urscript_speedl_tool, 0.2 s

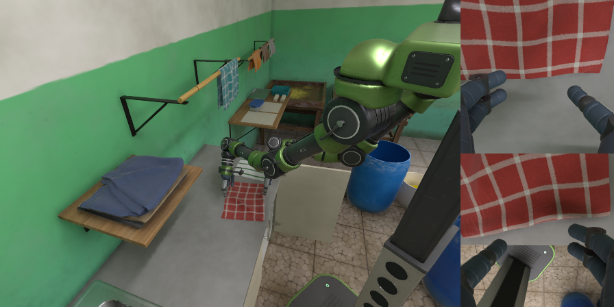R 145 841 922, -11 99 -3, 28 6 96, 69, tips 0 -44 145, 12 43 147, -12 42 147. L -58 841 920, -2 100 -6, -29 -6 -96, 69, tips 0 44 146, 12 -42 146, -12 -42 146. Base. Camera 1838, -3 56 83, 100 5 0

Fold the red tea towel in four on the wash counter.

speedl(in_tool([0.069, -0.046, -0.005, -0.10, -0.13, -0.40]), a=5) # right
rq_move(110) # right
set_thumb([0.000, 0.000, 0.000]) # right
set_index([0.000, 0.000, 0.000]) # right
set_middle([0.000, 0.005, 0.000]) # right
speedl(in_tool([-0.004, -0.042, -0.009, 0.17, 0.14, -0.37]), a=5) # left
rq_move(109) # left
set_thumb([0.000, 0.000, 0.000]) # left
set_index([0.000, -0.005, 0.000]) # left
set_middle([0.000, -0.005, 0.000]) # left
set_base([0.000, 0.000, 0.00])
